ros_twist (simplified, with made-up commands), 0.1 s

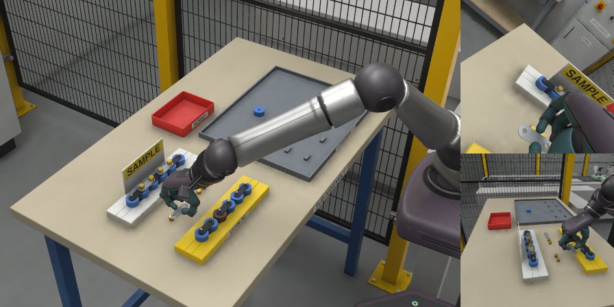R 603 383 60, 0 0 -100, 100 -9 0, 6, tips 18 32 107, 18 60 108, 7 45 63, -10 42 56, -22 42 51. Camera -27 1287 1125, 37 -68 -63, -88 -48 0

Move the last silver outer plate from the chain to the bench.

twist: {linear: {x: 0.097, y: 0.056, z: -0.139}, angular: {x: 0.00, y: 0.00, z: 0.00}}
gripper: {position: 0.000}
thumb: {thumb_x: 0.000, thumb_y: 0.000, thumb_z: 0.000}
index: {index_x: 0.000, index_y: 0.000, index_z: 0.000}
middle: {middle_x: 0.000, middle_y: 0.000, middle_z: 0.000}
ring: {ring_x: 0.000, ring_y: 0.000, ring_z: 0.000}
little: {little_x: 0.000, little_y: 0.000, little_z: 0.000}
